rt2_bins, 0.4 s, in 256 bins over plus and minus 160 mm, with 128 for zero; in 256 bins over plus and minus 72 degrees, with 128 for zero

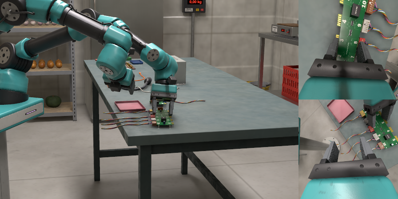R 710 -126 138, -13 78 -62, 99 8 -11, 60. L 819 -2 27, 12 -50 -86, -91 -40 10, 51. Camera 1399 -1726 487, -34 92 -22, 94 35 1

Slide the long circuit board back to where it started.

0 128 128 128 128 128 128 93 128 128 132 128 128 128 76
